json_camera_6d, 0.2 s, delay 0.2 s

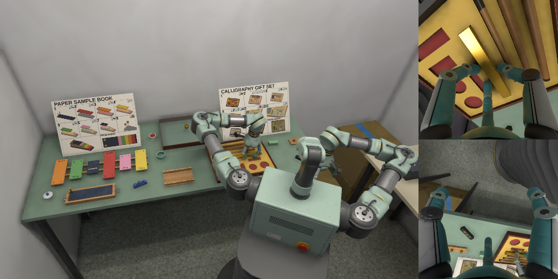R 511 165 1388, -1 74 67, -100 -4 3, 142, tips 0 -82 147, 71 41 147, -71 41 147. L 214 79 1592, -8 71 70, -24 -69 68, 35, tips 0 28 147, 20 -14 146, -20 -13 145. Base. Camera 1159, 1 -74 -67
{"right": {"position": [0.511, 0.165, 1.388], "rotation": [-0.048, 0.671, -0.740, -0.999, -0.042, 0.026], "gripper": 0.142, "thumb": [0.000, -0.082, 0.147], "index": [0.071, 0.041, 0.147], "middle": [-0.071, 0.041, 0.147]}, "left": {"position": [0.214, 0.079, 1.592], "rotation": [-0.968, 0.108, -0.225, -0.236, -0.691, 0.683], "gripper": 0.035, "thumb": [0.000, 0.028, 0.147], "index": [0.020, -0.014, 0.146], "middle": [-0.020, -0.013, 0.145]}, "base": [0.000, 0.000, 0.000]}

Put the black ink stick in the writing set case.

{"right": {"position": [0.510, 0.165, 1.388], "rotation": [-0.047, 0.671, -0.740, -0.999, -0.042, 0.026], "gripper": 0.142, "thumb": [0.000, -0.082, 0.147], "index": [0.071, 0.041, 0.147], "middle": [-0.071, 0.041, 0.147]}, "left": {"position": [0.265, 0.046, 1.558], "rotation": [-0.996, -0.025, -0.086, -0.045, -0.693, 0.719], "gripper": 0.038, "thumb": [0.000, 0.027, 0.146], "index": [0.023, -0.014, 0.147], "middle": [-0.023, -0.013, 0.146]}, "base": [0.000, 0.000, 0.000]}
